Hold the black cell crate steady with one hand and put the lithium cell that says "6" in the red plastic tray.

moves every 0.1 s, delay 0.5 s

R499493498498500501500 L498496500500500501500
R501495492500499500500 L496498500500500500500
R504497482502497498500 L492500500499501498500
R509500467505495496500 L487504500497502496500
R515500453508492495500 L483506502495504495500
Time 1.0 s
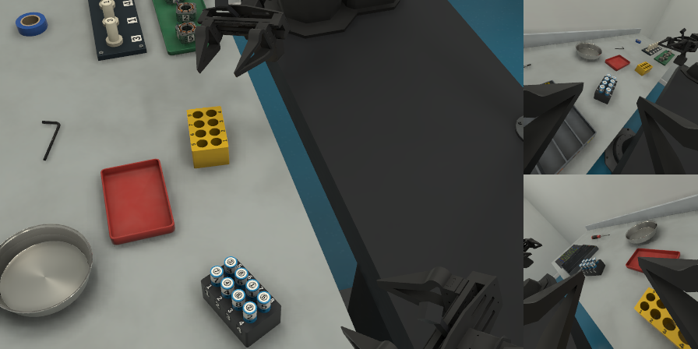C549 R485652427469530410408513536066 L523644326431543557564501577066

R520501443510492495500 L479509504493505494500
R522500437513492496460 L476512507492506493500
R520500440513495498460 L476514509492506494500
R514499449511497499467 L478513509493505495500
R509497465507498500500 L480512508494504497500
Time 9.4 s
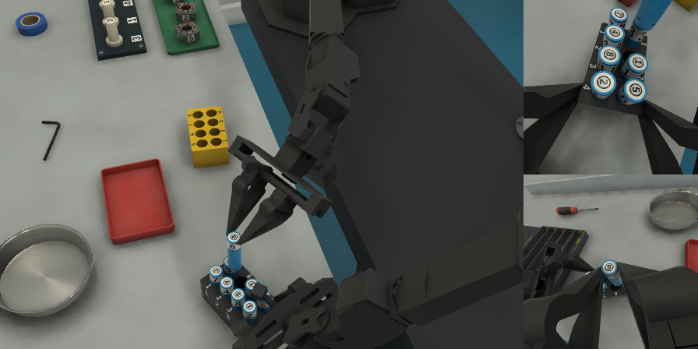C549 R489661361441561446427489567017 L496691349460577549580504560061

R455480540496511502500
R457485541496511502500
R459492541496511502500
R462500540496511502500
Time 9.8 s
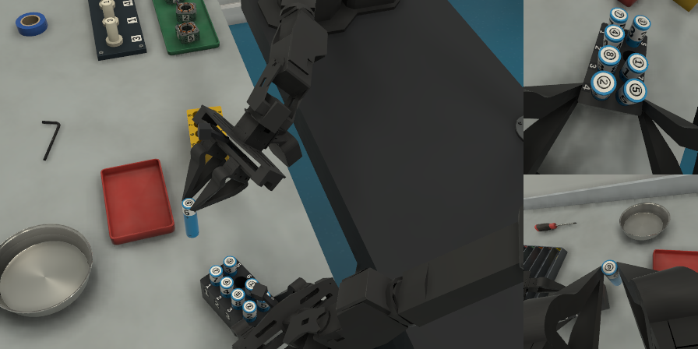C549 R473658373436561454436490576017 L496691349460577549580504560061

R470512530497509501500
R480521518498506501500
R492516503
R500512494498500502500
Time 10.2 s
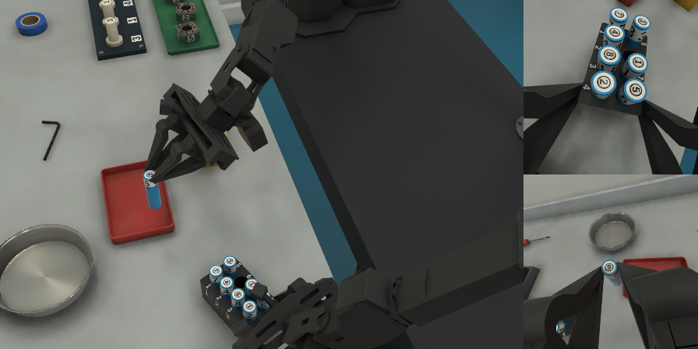C549 R459660386430561462446490584017 L496691349460577549580504560061

R503504492
hold
R502492493498499501500
hold
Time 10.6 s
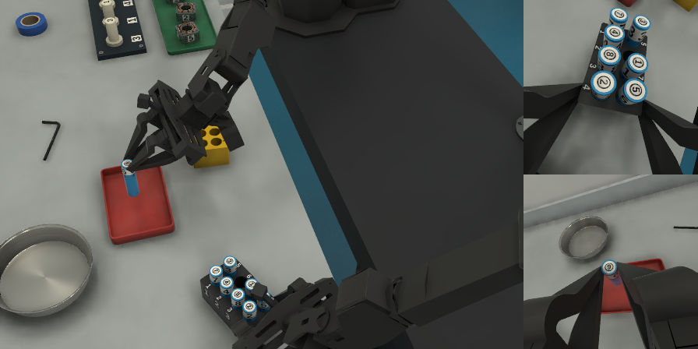C549 R449669396426560470456491590017 L496691349460577549580504560061

hold
R500496495
R500503495498499501500
R501510496499499501500
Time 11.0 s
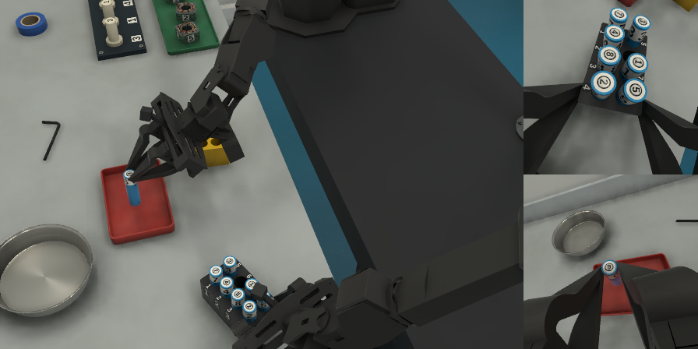C549 R450673395426560470456491589017 L496691349460577549580503560061

R501514498
R502513500
R502510499
R501505498
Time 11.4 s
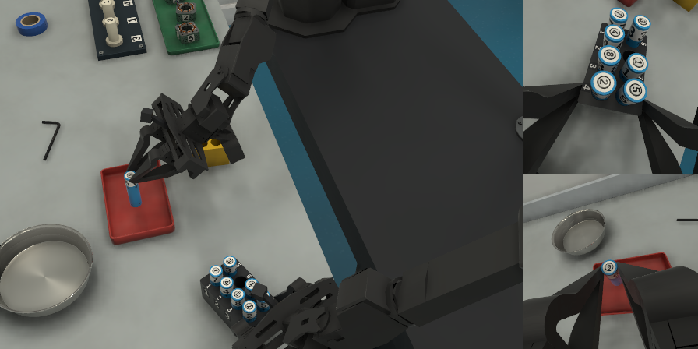C549 R450673395426560470456491590017 L496691349460577549580503560061

R501502498
R502502498
hold
R502502499500499499500
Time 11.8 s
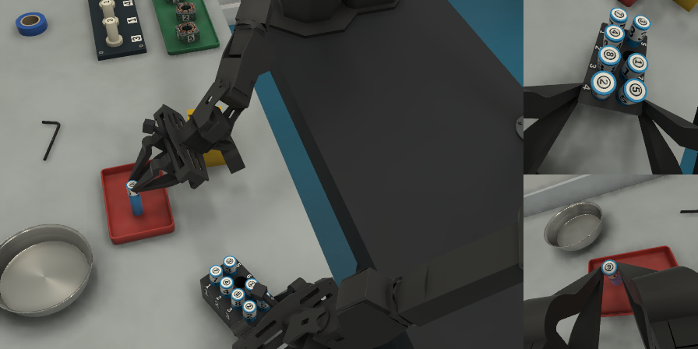C549 R450680395426561470456491589017 L496691349460577549580503560061

hold
hold
R502501500499500499523 L495495502500500502510
hold
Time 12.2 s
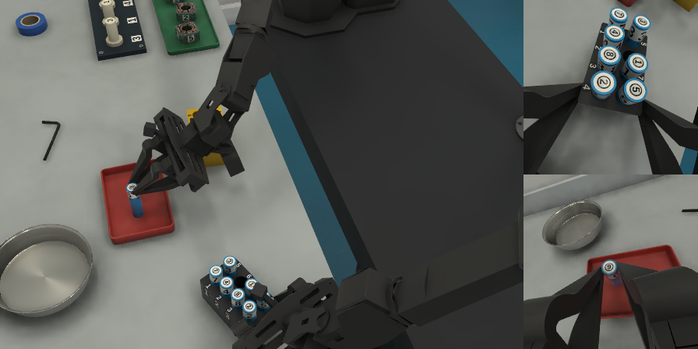C549 R450680395425559469456491589017 L496691349460577549580503560061

R502500499
hold
R501493498 L496493502
R501479498498500501500 L499487500
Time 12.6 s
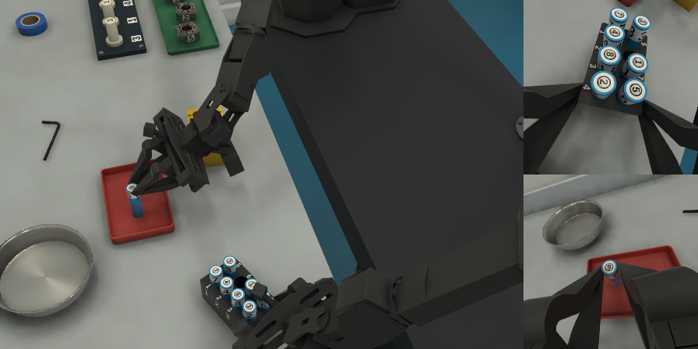C549 R450680395426560469455490589030 L496691349460577549580503560063

R501463499497500502500 L503479496501500502500
R505447501 L508467491
R511432503 L513459484
R520429505495501502500 L515453479
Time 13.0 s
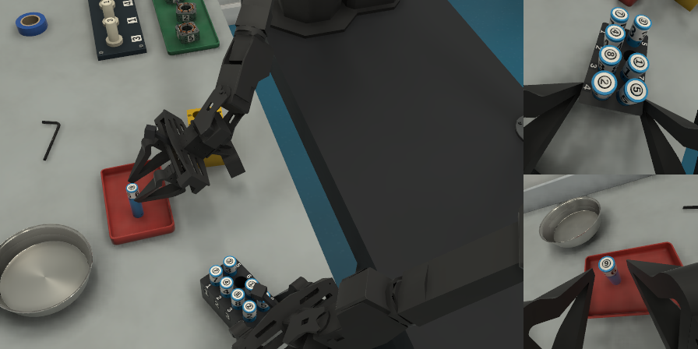C549 R450682395425559470456491590040 L496691349459577549580504560066

R526432507 L516449477
R527439508 L514448478499502504500
R523447507 L511452481
R516457506 L507462485498502504500
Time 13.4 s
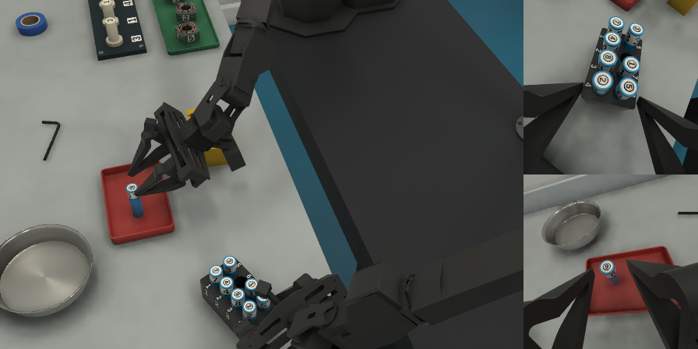C549 R450676396425560470456489589040 L498686348460577549579503561066

R510466505 L503472490
L499479494
R503478502 L496484497500500504500
hold
